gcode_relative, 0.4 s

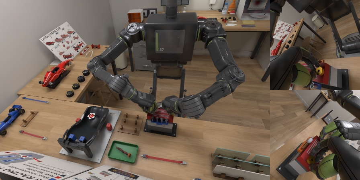R 465 -70 147, 6 14 -99, -17 98 12, 11, tips 14 34 123, 25 64 126, 6 55 123, -10 43 56, -22 42 51. L 466 39 151, -5 -14 -99, 86 49 -11, 0, tips 7 -48 119, 23 -62 124, 6 -58 124, -11 -43 56, -22 -42 51. Base. Camera 950 29 751, -70 -23 -68, -22 97 -10

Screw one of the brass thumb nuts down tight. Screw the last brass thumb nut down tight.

T1 G91 G1 X-3.9 Y-0.2 Z-0.1 A-0.3 B0.0 C0.5 S18.4
T1 M100 (thumb) -11.8 -28.1 10.3
T1 M100 (index) 4.4 24.5 8.2
T1 M100 (middle) -0.1 8.9 2.2
T2 G91 G1 X-2.1 Y-0.9 Z-1.0 A0.6 B0.1 C-1.1 S39.2
T2 M100 (thumb) -2.6 30.3 5.2
T2 M100 (index) 1.3 -16.9 2.7
T2 M100 (middle) 0.0 -20.7 3.1
T2 M100 (ring) 0.1 1.4 6.4
T2 M100 (little) 0.1 1.7 7.4
